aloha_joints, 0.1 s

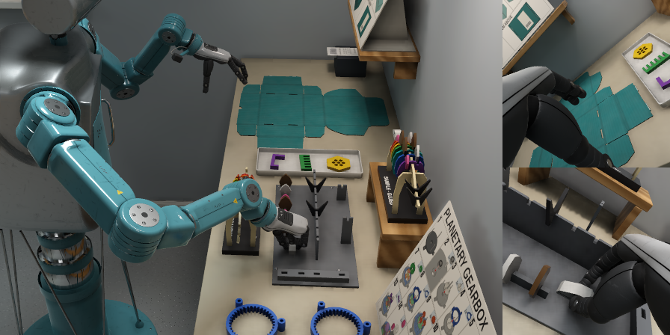R joints 65 51 -76 97 34 -50 77, 586 -244 23, 9 24 -97, 98 -21 4, 3, tips 15 34 124, 16 60 124, 7 44 68. L joints 24 39 3 137 33 -96 26, 471 307 187, 21 0 -98, -98 0 -21, 96, tips 15 12 123, 21 -106 124, 4 -106 125. Torso joints 278. Base. Camera 360 -1424 1013, 9 84 -54, 99 -11 0
[0.417, 0.673, 0.045, 2.383, 0.582, -1.679, 0.446, 1.00, 0.015, 0.012, 0.123, 0.021, -0.106, 0.124, 0.004, -0.106, 0.125, 1.127, 0.891, -1.326, 1.690, 0.599, -0.879, 1.342, 0.03, 0.015, 0.034, 0.124, 0.016, 0.060, 0.124, 0.007, 0.044, 0.068, 0.278, 0.000, 0.000, 0.000]

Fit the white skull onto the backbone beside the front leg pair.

[0.417, 0.673, 0.044, 2.384, 0.581, -1.679, 0.446, 1.00, 0.015, 0.012, 0.123, 0.021, -0.106, 0.124, 0.004, -0.106, 0.125, 1.136, 0.897, -1.322, 1.702, 0.612, -0.892, 1.336, 0.00, 0.016, 0.043, 0.121, 0.017, 0.051, 0.122, 0.006, 0.044, 0.066, 0.278, 0.000, 0.000, 0.000]
